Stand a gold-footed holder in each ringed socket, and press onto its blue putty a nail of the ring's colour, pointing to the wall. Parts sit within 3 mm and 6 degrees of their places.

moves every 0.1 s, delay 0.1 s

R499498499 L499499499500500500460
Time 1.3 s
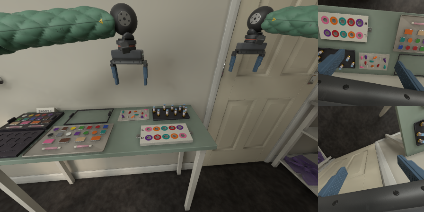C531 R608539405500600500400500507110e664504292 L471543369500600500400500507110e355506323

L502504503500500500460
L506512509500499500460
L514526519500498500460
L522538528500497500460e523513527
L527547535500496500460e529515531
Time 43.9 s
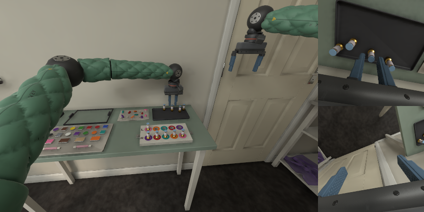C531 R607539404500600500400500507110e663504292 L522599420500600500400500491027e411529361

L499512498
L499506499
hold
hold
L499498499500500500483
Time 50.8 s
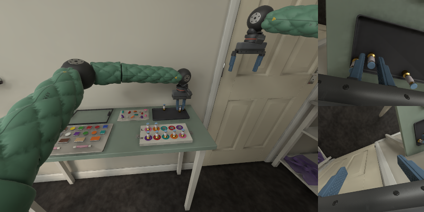C531 R607539404500600500400500507110e663504292 L535604417500600500400500491027e420531363

L499498499500500500483
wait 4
L499498499500500500495
hold
hold
L499487499
L498476498
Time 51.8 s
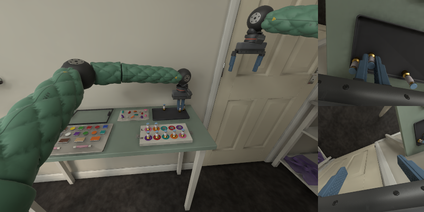C531 R607539404500600500400500507110e663504292 L535603417500600500400500491014e420531363

L494470492
L488475481e491489496
L478484465e476490493
L469492451e463492490
L463499442e456496488
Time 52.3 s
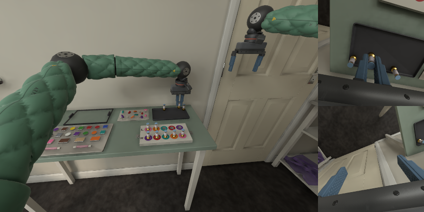C531 R607539404500600500400500507110e663504292 L530592409500600500400500491014e413524360

L463499440e458498487
L463503440e459502487
L464507442e462503487
L471511454e472505490
L480513468
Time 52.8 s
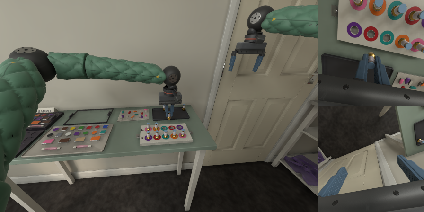C531 R608539404500600500400500507110e664504292 L512594380500600501400501491014e390520352

L490510483
hold
hold
hold
L499502499
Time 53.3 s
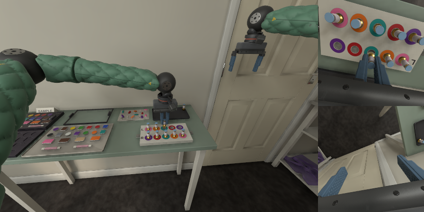C531 R608539404500600500400500507110e664504292 L507598372500600500400500491014e385521350

L499506499
L499507499
L499506499
L499505499
L499505499
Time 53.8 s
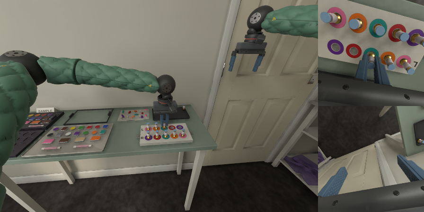C531 R608538404500600500400500507110e664504292 L507601372500600500400500491014e385523350

hold
hold
L499499499
hold
L499499499500500500513
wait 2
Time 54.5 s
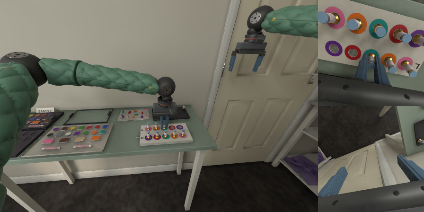C531 R608538404500600500400500507110e664504292 L507602372500600500400500491014e385524351

hold
hold
hold
L499488499
L499479501
L499475509e504491499
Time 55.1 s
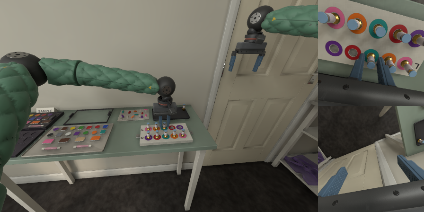C531 R608538404500600500400500507110e664504292 L507600372500600500400500491027e384522350

L500479519
L501487538
L502495554
L502500563e521512513
L502500566e525509513
